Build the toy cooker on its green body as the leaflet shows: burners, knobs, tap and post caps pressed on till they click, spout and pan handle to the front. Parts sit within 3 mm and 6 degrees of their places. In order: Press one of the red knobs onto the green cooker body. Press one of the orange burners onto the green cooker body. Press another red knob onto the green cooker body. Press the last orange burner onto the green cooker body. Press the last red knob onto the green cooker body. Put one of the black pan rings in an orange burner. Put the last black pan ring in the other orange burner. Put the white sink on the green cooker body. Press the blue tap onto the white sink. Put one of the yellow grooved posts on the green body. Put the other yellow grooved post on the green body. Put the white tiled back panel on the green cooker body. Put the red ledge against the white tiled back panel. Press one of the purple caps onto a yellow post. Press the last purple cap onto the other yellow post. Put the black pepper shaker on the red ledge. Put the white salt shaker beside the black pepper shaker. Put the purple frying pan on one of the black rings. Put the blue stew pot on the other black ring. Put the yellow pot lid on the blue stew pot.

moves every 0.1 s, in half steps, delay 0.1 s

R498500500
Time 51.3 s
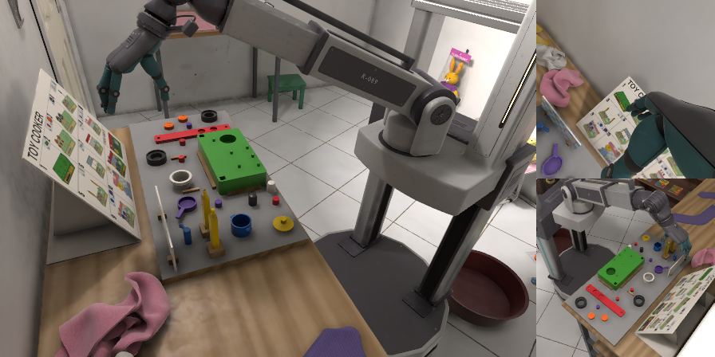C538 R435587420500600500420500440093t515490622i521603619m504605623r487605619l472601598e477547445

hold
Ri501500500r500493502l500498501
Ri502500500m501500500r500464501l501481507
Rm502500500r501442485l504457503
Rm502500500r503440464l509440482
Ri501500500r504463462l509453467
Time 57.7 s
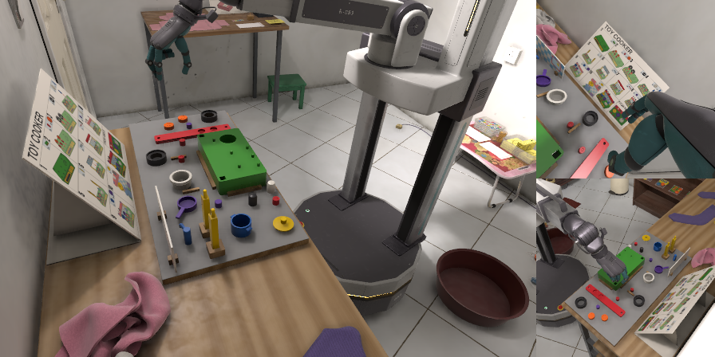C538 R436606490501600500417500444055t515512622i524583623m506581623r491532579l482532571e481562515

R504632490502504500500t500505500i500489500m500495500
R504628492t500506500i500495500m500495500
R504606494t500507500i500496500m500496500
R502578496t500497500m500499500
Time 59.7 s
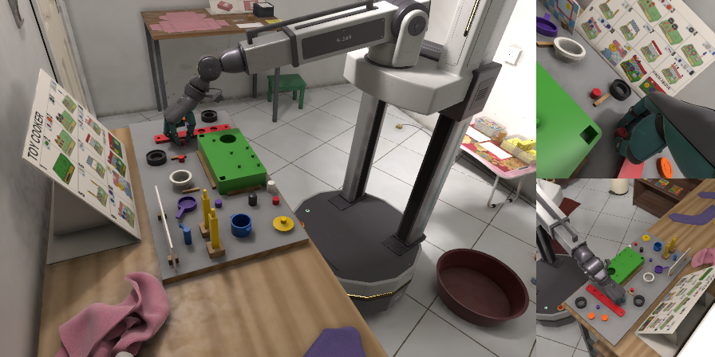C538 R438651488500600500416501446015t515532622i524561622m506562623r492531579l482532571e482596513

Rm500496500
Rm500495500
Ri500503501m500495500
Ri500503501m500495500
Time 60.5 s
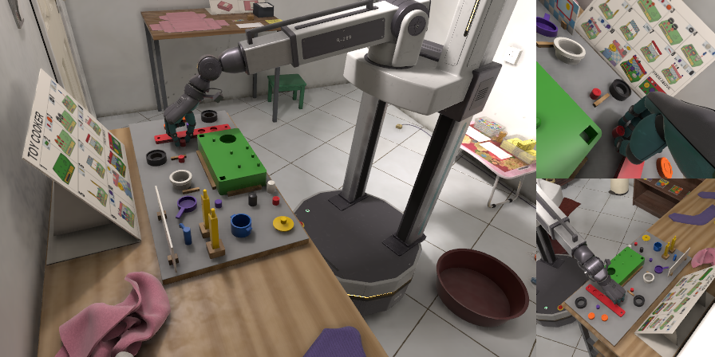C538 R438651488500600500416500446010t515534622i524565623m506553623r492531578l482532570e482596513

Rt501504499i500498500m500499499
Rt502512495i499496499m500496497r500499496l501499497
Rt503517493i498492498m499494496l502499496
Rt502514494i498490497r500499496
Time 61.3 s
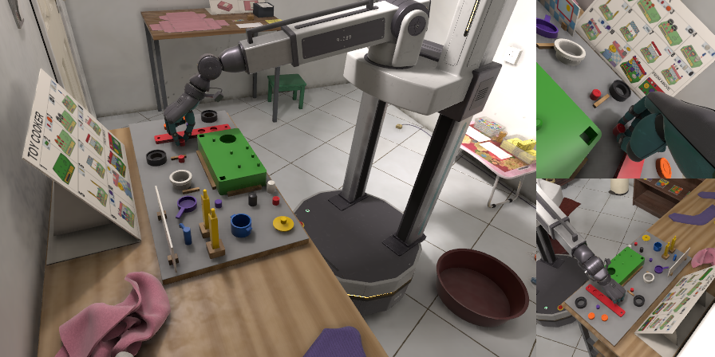C538 R438649488500600500416500446002t514539620i524564623m505547620r492530572l483531564e482594513

R562420473500460500500
R590434461500446500500t503513495r500499496l500500497
R604454455500436498500
R613474451498430498500i498488497r500500496l500500498
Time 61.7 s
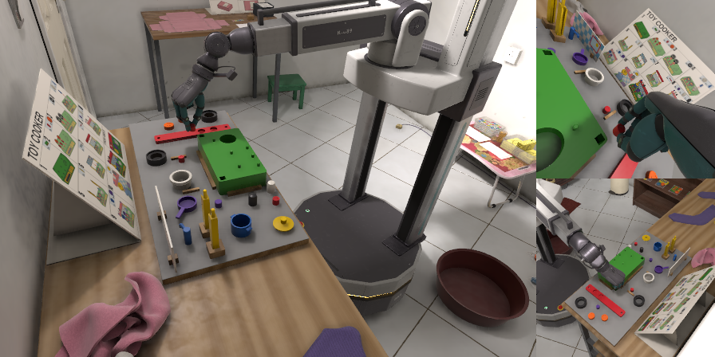C538 R450634483499600501432500427002t514539620i524564623m505547620r492528568l483530559e490582514

R615484451498428498500
R617498451500428498500
R613508451500430496500t504513495r500501497
R586526463498444496500
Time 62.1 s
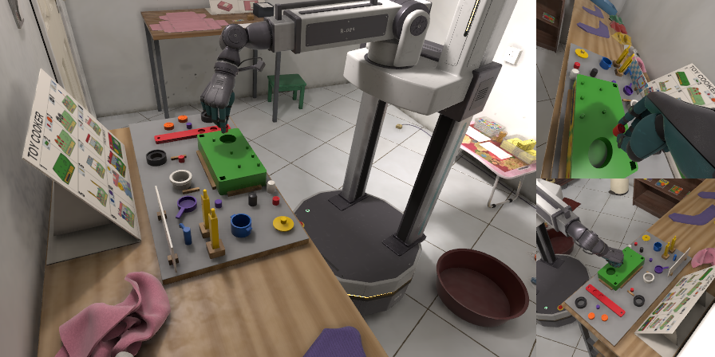C538 R474630474498600501476500403002t514539620i523564623m505547620r492528565l483530557e501578510

R554538477498464496500
R526530488500482498500
hold
hold
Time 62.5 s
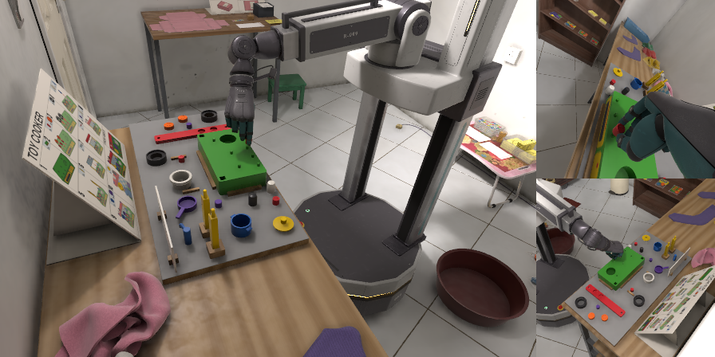C538 R488636469499600500505500400002t515539621i523564623m505546620r493529564l483530557e506583506

hold
R498500500500500498500
hold
R498504498
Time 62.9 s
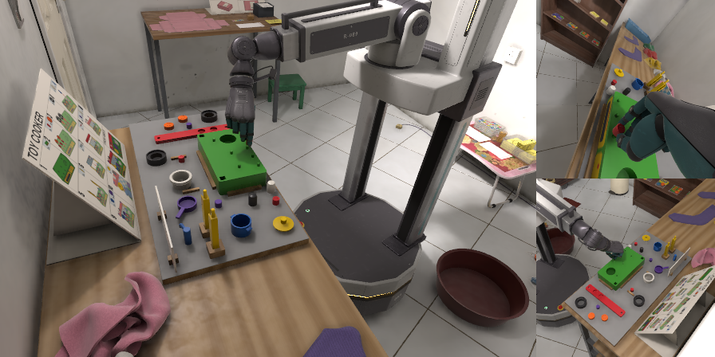C538 R488636468500600500505500400002t515539621i523564623m505546620r493529564l483530557e505583506

R500508496
R500512496
R498512498
R498512500
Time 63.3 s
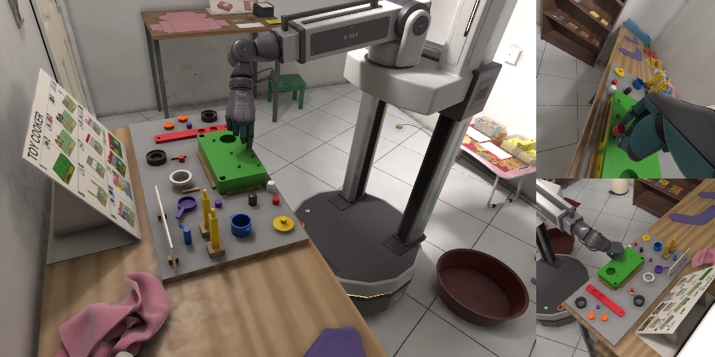C538 R488638468500600500506500400002t515539621i523564623m505546620r493529564l483530557e505584506

R498510500
R498508500
R498500500t503512496i499487497l501501500
hold
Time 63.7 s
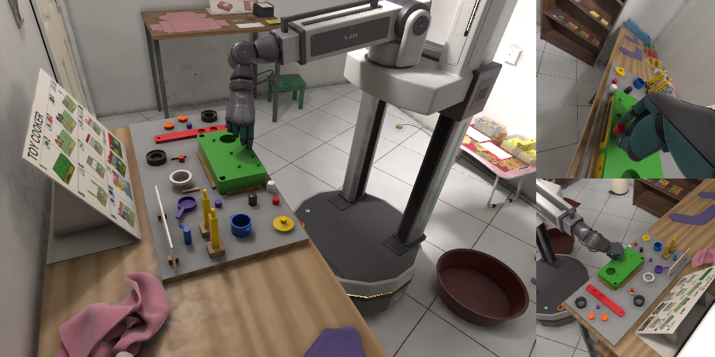C538 R488638468500600500505500400002t515539620i523564623m505546620r493529564l483530557e505585505

hold
hold
hold
hold
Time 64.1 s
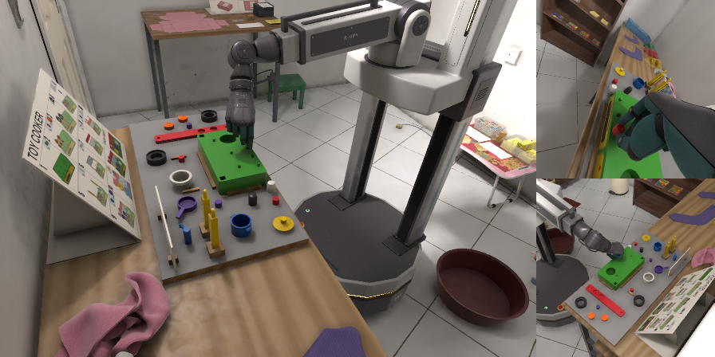C538 R488638468500600500505500400002t515539621i524564623m505546620r493529564l483531556e505585505

hold
R498500502
R498498502
R500500502498500500500
R500502502
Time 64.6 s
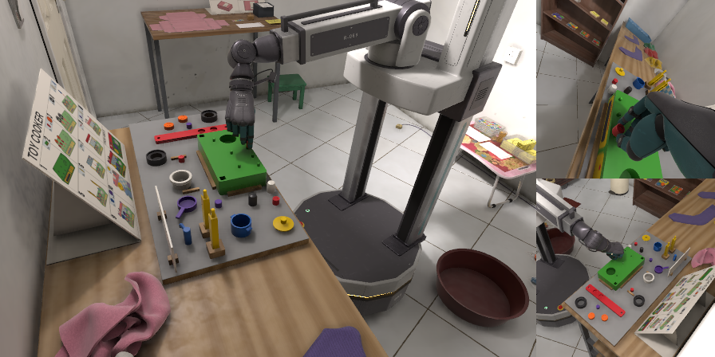C538 R488638468500600500506500400002t515538621i524564623m505546620r493529564l483531556e505585506

R498506502
R498510500
R498514500t504513495i497487497m500496499r499500499
R498498500
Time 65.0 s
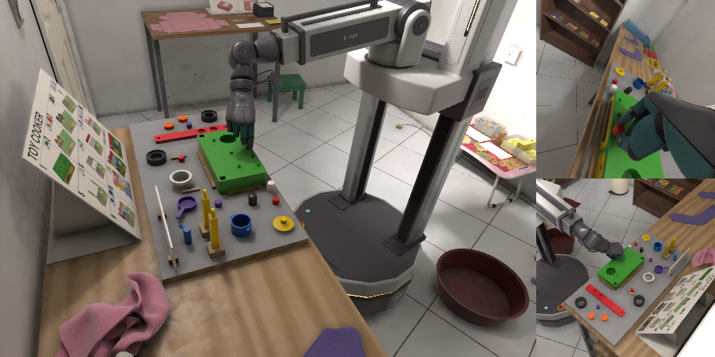C538 R488639468500600499505499400000t516541620i524560622m505547620r493529564l483531556e505585506

Rt500509496i500497499
Rt499508497m501499499l500500501
R498502500t499509497i500497499m500498499l500500502
Rt500510496i499495499
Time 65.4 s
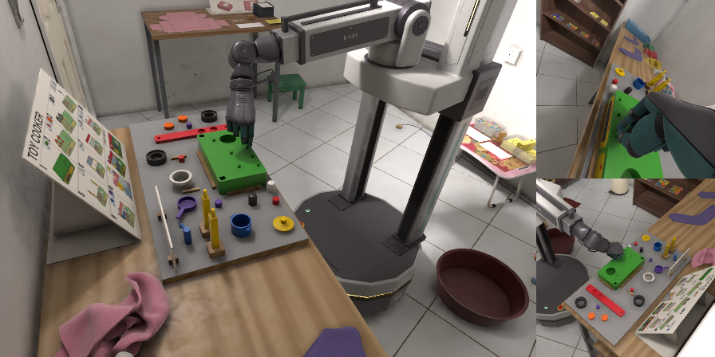C538 R488638468500600499505499400000t517546619i523555621m506545620r492529564l483531556e505585506

Rt500510495m500497498l501500501
Rm500497498
Rt499506498i499496499m500500499r500500502l501500503
Rt498497501i501500500m500507502r500500503l500500504
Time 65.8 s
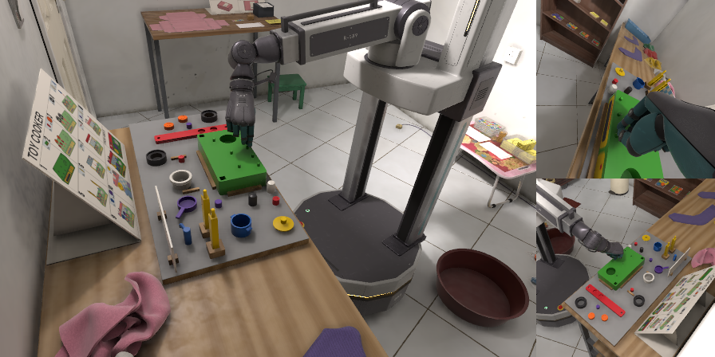C538 R488638468500600499505499400000t517547619i523556621m505545620r492529564l482531557e505585506

Rt498490503i501503501m501513503r500501508l500501511
Rt498489503i501503501l500501507
Rt498491502
R498498500t499497501r499501503l500501502
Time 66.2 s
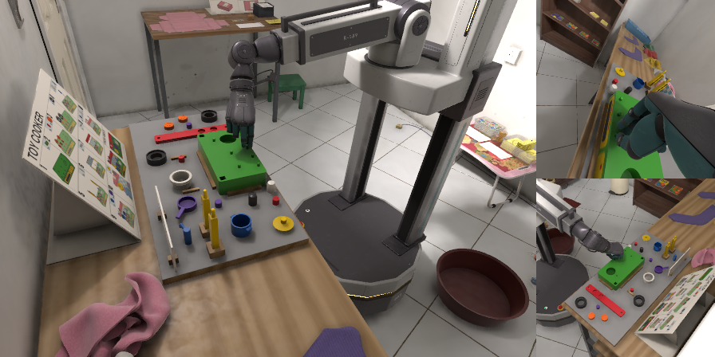C538 R488638468500600499505499400005t516538622i524559622m506557623r492530572l482531565e505585506

R498476500r499501503l500501502
R500454500502500502500r500501503l500501502
R500464500r500501503l500501502
R500486498
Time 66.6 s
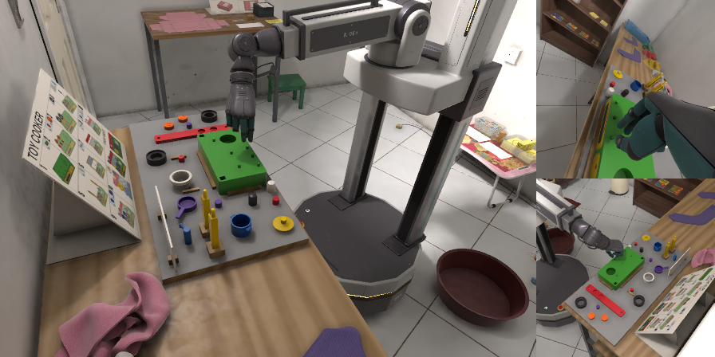C538 R488632468499600500505500400008t515536622i524559622m506558623r492531576l482532567e506581506

Rl501500503
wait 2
Rl500500501
R496500500
hold
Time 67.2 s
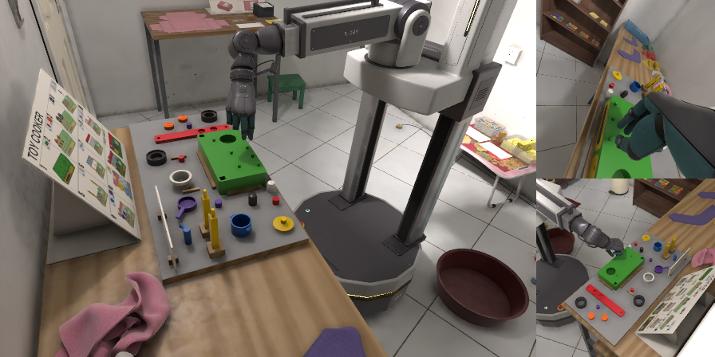C538 R488631468499600500506500400008t515536622i524559622m506558623r491532578l482532570e506579506

hold
hold
B498499500
B492494500
B484488500
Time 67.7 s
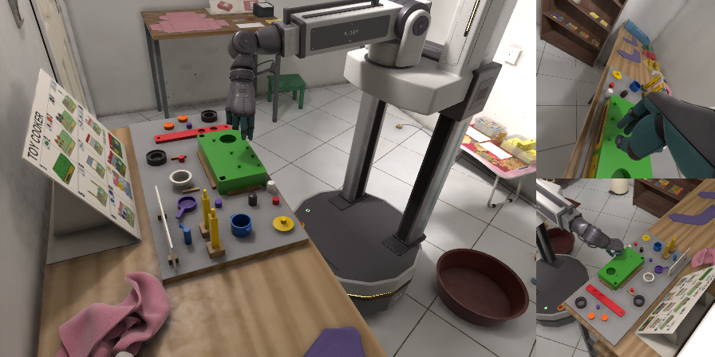C538 R488632469499600500506500400008t515536622i524559622m506558623r491532578l482532570e506579506

B475481500
B466475500
B459470499
B454466499
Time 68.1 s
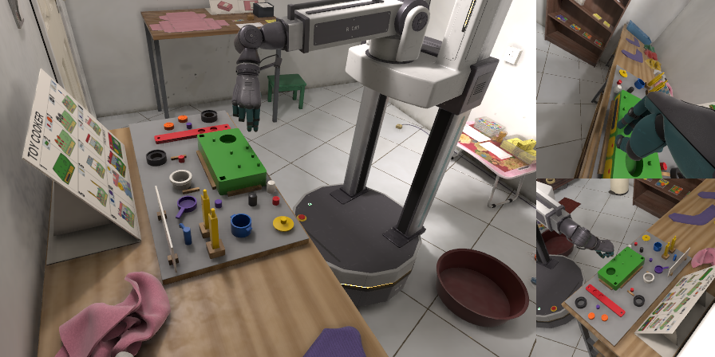C538 R492632483499600500506500400008t515536622i524559622m506558623r491532578l482532570e509579518

B451463500
B450462500
B450463500
B452465500
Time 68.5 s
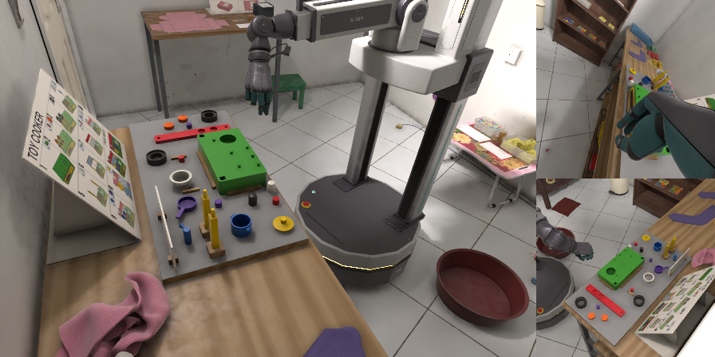C538 R501631511499600500505500400008t515536622i524559622m506558623r491532578l482532570e518579549

B457468500
B463472499
B470478499
B478484500
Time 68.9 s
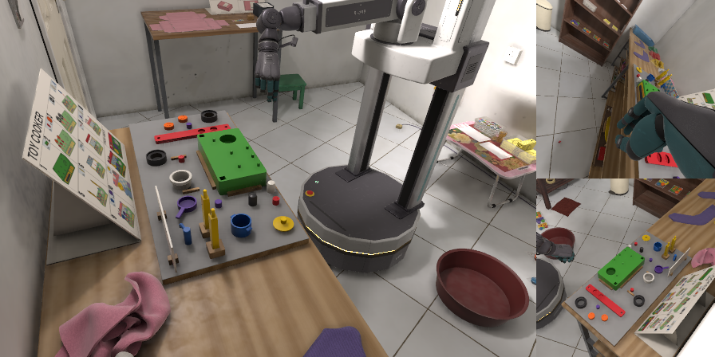C538 R506631531499600500505500400008t515536622i524559622m506558623r491532578l482532570e524580568

B488491500
R498502496
hold
hold
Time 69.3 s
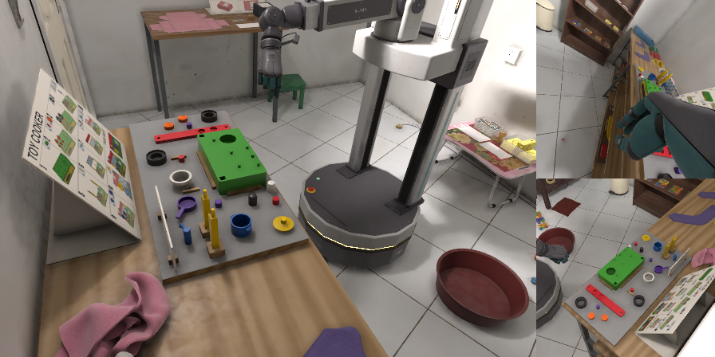C538 R507632534499600500505500400008t515536622i524559622m506558623r491532578l482532570e525580571

hold
hold
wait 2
Rt500499500i500502500
Rt499489502i499513502m499496497
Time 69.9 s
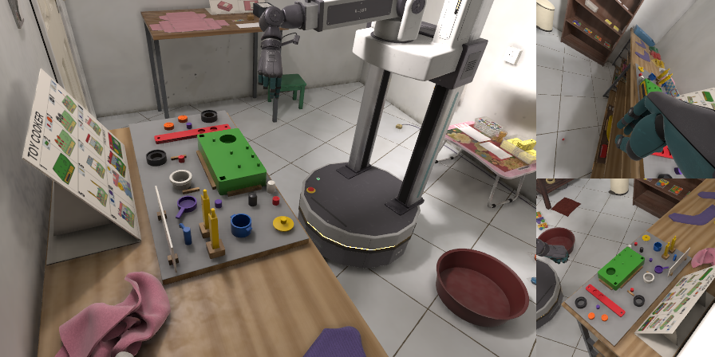C538 R507632534499600500505500400008t515536622i524560622m506558623r491532578l482532570e525579571

Rt500473503i497528501m499485484
Rt500462500i494536497m499481474
Rt501466498i495530495m501485473
Rt500478496i494517495m501493479
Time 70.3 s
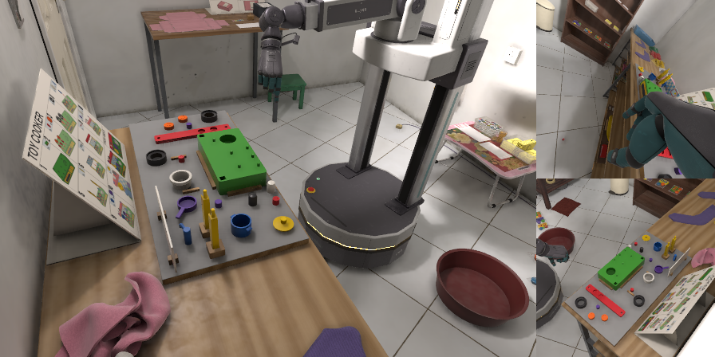C538 R507632534499600500505500400047t515505625i520592622m505541603r491532578l482532570e525579571

Rt500490498
Ri498502499
hold
R498502500
R498506500
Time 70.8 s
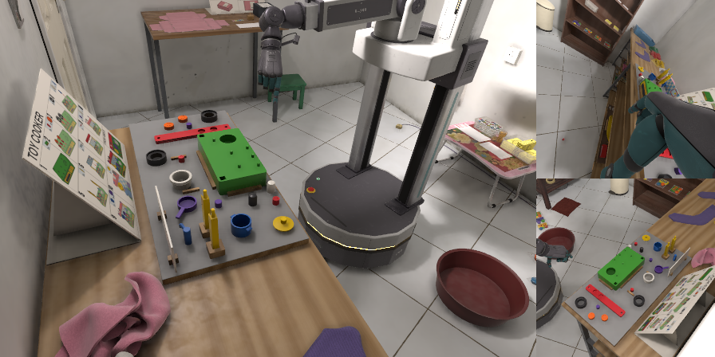C538 R507632534499600500505500400065t515490622i516603619m506537587r491532578l482532570e525579571

R498512500e500512500
R498520500e500520500
R500526500e500528500
R500532500e500532500
